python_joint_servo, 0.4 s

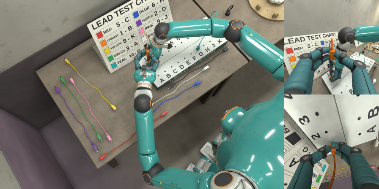R joints 91 35 -72 57 93 -71 -107, 628 -75 76, 8 25 -96, -83 56 8, 2, tips 0 -9 144, 12 6 144, -12 13 146. L joints 53 29 -19 103 61 -43 78, 599 -15 281, 57 -81 -14, -82 -57 0, 8, tips 0 14 144, 12 -12 146, -12 -11 147. Torso joints 456. Base. Camera 266 413 1351, 21 -24 -95, -77 -63 0
right.servo_j([1.589, 0.618, -1.256, 0.998, 1.623, -1.232, -1.867])
right.gripper.move(0.002)
right.move_thumb(0.000, -0.009, 0.144)
right.move_index(0.012, 0.006, 0.144)
right.move_middle(-0.012, 0.013, 0.146)
left.servo_j([0.929, 0.504, -0.332, 1.806, 1.057, -0.754, 1.363])
left.gripper.move(0.008)
left.move_thumb(0.000, 0.014, 0.144)
left.move_index(0.012, -0.012, 0.146)
left.move_middle(-0.012, -0.011, 0.147)
torso.move(0.456)
base.move(0.000, 0.000, 0.000)

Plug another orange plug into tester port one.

right.servo_j([1.587, 0.612, -1.256, 0.992, 1.621, -1.230, -1.868])
right.gripper.move(0.000)
right.move_thumb(0.000, 0.002, 0.139)
right.move_index(0.012, 0.004, 0.144)
right.move_middle(-0.012, -0.006, 0.138)
left.servo_j([0.933, 0.506, -0.330, 1.806, 1.059, -0.756, 1.363])
left.gripper.move(0.000)
left.move_thumb(0.000, 0.000, 0.138)
left.move_index(0.012, -0.001, 0.142)
left.move_middle(-0.012, 0.001, 0.142)
